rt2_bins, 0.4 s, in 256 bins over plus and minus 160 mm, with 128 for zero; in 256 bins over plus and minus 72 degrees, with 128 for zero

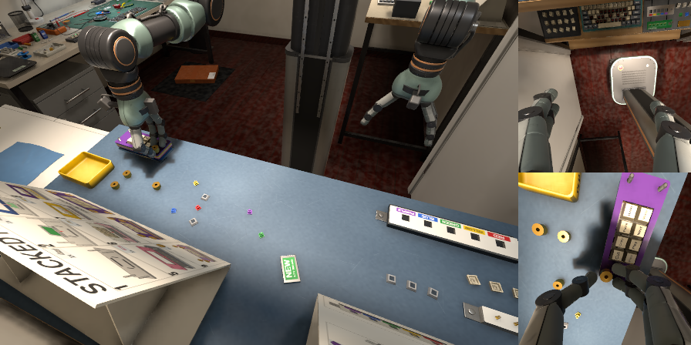R 423 -276 49, 0 0 -100, -97 -25 0, 20, tips 0 -19 145, 12 18 147, -12 18 147. L 173 263 62, -1 -1 -100, -13 -99 1, 126, tips 0 75 145, 12 -74 147, -12 -74 147. Base. Camera 757 152 471, -61 -27 -75, -37 93 -3

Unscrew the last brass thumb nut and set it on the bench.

0 128 128 127 128 128 128 228 128 131 128 128 124 128 128 123 128 128 128 128 128 128 128 0 128 128 128 128 128 128 128 128 128 128 128 128
